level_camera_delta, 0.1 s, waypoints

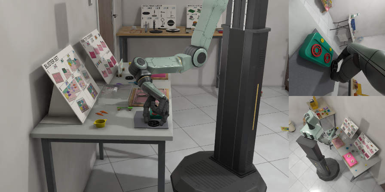R 36 582 1269, -22 80 -56, 93 0 -37, 28, tips 19 23 149, 19 90 150, 8 53 82, -13 48 73. Base. Camera 601, 0 35 94, 100 1 0

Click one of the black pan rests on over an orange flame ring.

R497454529500518500487t501508499i501492499m500500496r500502496 B500500500
